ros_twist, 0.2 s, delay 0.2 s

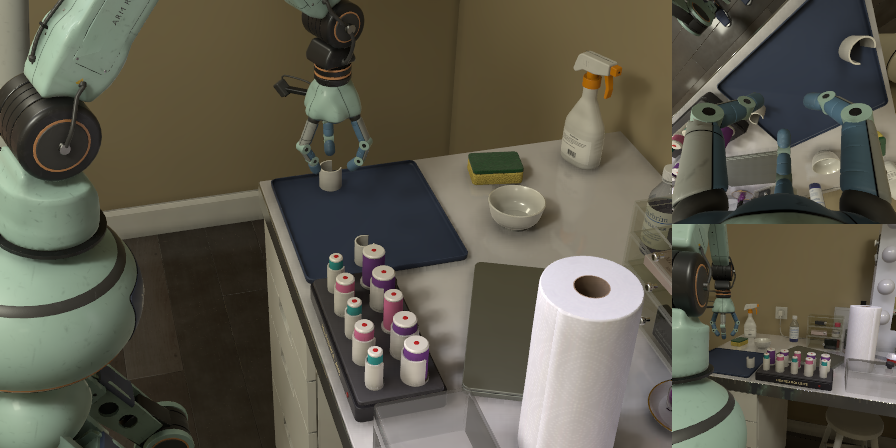R 406 153 148, -1 -1 -100, 90 43 -1, 52, tips 0 -34 146, 29 17 146, -29 17 146. Base. Camera 88 -1325 1101, 17 79 -58, 98 -22 0

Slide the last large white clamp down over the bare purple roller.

twist: {linear: {x: 0.046, y: 0.237, z: -0.097}, angular: {x: -0.01, y: -0.01, z: -0.02}}
gripper: {position: 0.052}
thumb: {thumb_x: 0.000, thumb_y: 0.000, thumb_z: 0.000}
index: {index_x: 0.000, index_y: 0.000, index_z: 0.000}
middle: {middle_x: 0.000, middle_y: 0.000, middle_z: 0.000}
cmd_vel: {linear: {x: 0.000, y: 0.000}, angular: {z: 0.00}}
